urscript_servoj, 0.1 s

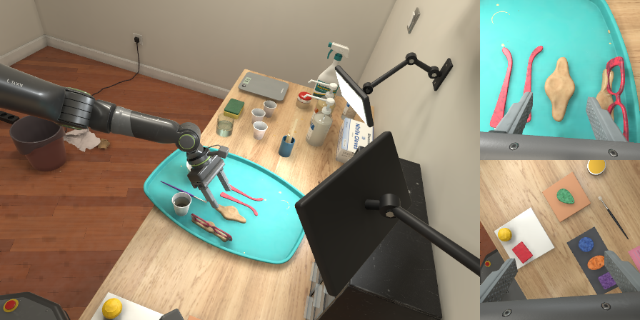R joints 52 -16 71 9 -113 144, 597 44 258, 3 26 -96, 90 -43 -9, 110. L joints 12 44 63 64 -50 -34, 560 549 66, 58 -10 -81, -17 -99 1, 67. Torso joints 793. Camera 697 -33 814, -12 70 -70, 94 30 14
servoj([0.9047, -0.2746, 1.2371, 0.1617, -1.9670, 2.5071]) # right
rq_move(0) # right
servoj([0.2062, 0.7716, 1.0941, 1.1142, -0.8699, -0.5963]) # left
rq_move(100) # left
set_torso([0.793])

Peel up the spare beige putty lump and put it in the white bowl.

servoj([0.3006, 0.7124, 0.9244, 1.1092, -0.8371, -0.7026]) # left
